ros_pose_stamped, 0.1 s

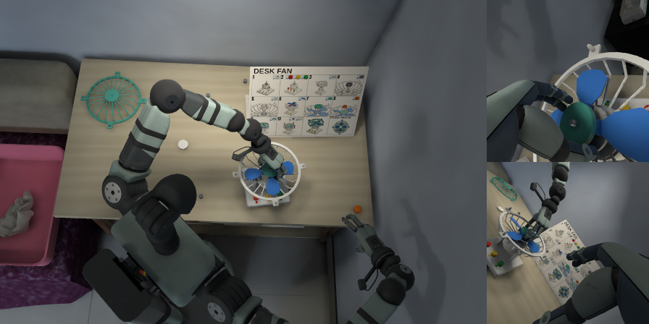R 462 -332 310, 13 36 -92, 33 86 39, 81, tips 12 -10 103, 20 89 104, 5 90 105, -9 34 55. L 482 1 170, 1 -1 -100, -23 97 -1, 61, tips 12 -3 104, 20 -77 105, 5 -76 105, -8 -34 50. Base. Camera -7 -260 1580, 29 23 -93, 71 -70 5
right_pose: {position: {x: 0.4615, y: -0.3323, z: 0.3101}, orientation: {x: 0.178, y: 0.964, z: 0.195, w: 0.032}}
right_gripper: {position: 0.0806}
right_thumb: {thumb_x: 0.0123, thumb_y: -0.0102, thumb_z: 0.1031}
right_index: {index_x: 0.0200, index_y: 0.0892, index_z: 0.1043}
right_middle: {middle_x: 0.0052, middle_y: 0.0896, middle_z: 0.1048}
right_ring: {ring_x: -0.0085, ring_y: 0.0338, ring_z: 0.0554}
left_pose: {position: {x: 0.4817, y: 0.0014, z: 0.1704}, orientation: {x: -0.115, y: 0.993, z: -0.005, w: 0.006}}
left_gripper: {position: 0.0611}
left_thumb: {thumb_x: 0.0122, thumb_y: -0.0027, thumb_z: 0.1043}
left_index: {index_x: 0.0203, index_y: -0.0766, index_z: 0.1052}
left_middle: {middle_x: 0.0049, middle_y: -0.0760, middle_z: 0.1053}
left_ring: {ring_x: -0.0082, ring_y: -0.0344, ring_z: 0.0504}
base: {forward: 0.0000, left: 0.0000, turn_left: 0.000}

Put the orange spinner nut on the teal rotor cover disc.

right_thumb: {thumb_x: 0.0124, thumb_y: -0.0099, thumb_z: 0.1029}
right_index: {index_x: 0.0201, index_y: 0.0895, index_z: 0.1045}
right_middle: {middle_x: 0.0054, middle_y: 0.0896, middle_z: 0.1047}
right_ring: {ring_x: -0.0086, ring_y: 0.0340, ring_z: 0.0549}
left_pose: {position: {x: 0.4818, y: 0.0013, z: 0.1707}, orientation: {x: -0.115, y: 0.993, z: -0.005, w: 0.007}}
left_gripper: {position: 0.0622}
left_thumb: {thumb_x: 0.0123, thumb_y: -0.0023, thumb_z: 0.1042}
left_index: {index_x: 0.0203, index_y: -0.0770, index_z: 0.1051}
left_middle: {middle_x: 0.0048, middle_y: -0.0770, middle_z: 0.1053}
left_ring: {ring_x: -0.0082, ring_y: -0.0334, ring_z: 0.0544}
